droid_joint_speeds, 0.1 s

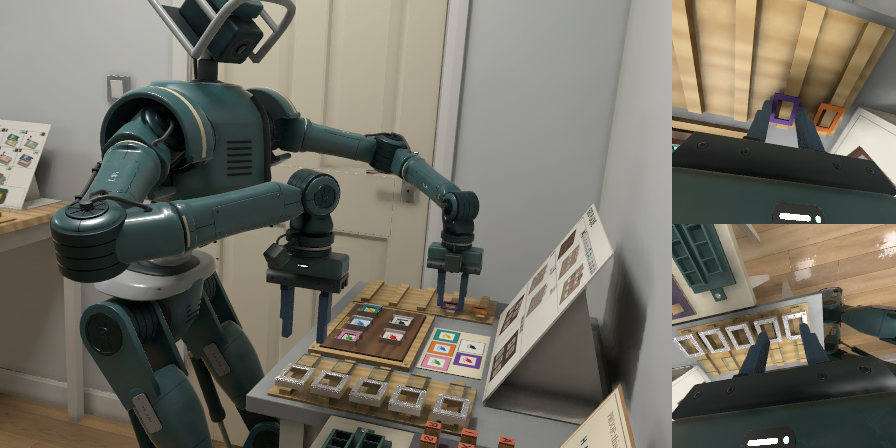R joints 44 68 -45 126 -103 101 -40, 354 -296 910, 0 -1 -100, -100 -1 0, 43. L joints 79 36 -96 84 -98 77 -41, 514 192 826, 0 1 -100, 100 0 0, 33. Torso joints 380. Base. Camera 648 -1158 1282, -28 93 -22, 95 30 6

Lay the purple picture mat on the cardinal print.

[-0.06, 0.01, -0.03, 0.00, -0.06, -0.07, -0.01, 0.61, 0.19, 0.03, -0.11, 0.08, 0.14, 0.02, 0.03, 0.75, 0.026, 0.000, 0.000, 0.00]
